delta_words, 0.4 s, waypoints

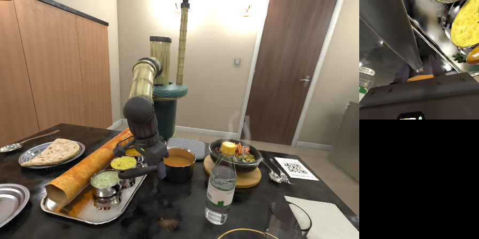R -48 344 480, 21 95 21, -71 0 70, 48. Camera 391, 3 32 95, 100 -8 0

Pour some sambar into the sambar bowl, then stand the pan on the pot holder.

R right 2 down 3 away 1
